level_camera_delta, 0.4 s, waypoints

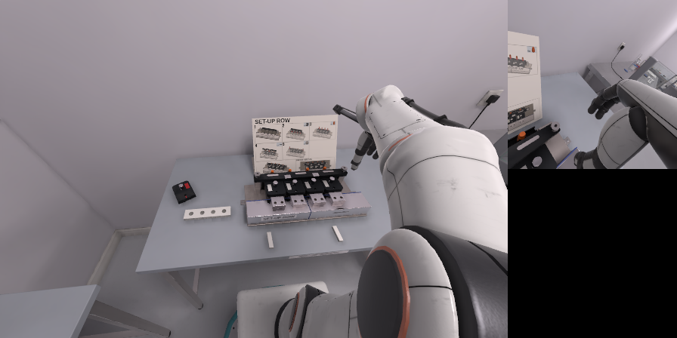R 408 403 502, 7 99 11, 84 -12 53, 82, tips 21 15 177, 34 118 178, 9 118 178, -14 57 94, -30 55 85. Base. Head -6 42. Camera 1457, 0 67 74, 100 0 0

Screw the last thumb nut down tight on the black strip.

R541482454497478497499t500501500i500500500m500499500r500500500l501500500 B500500500
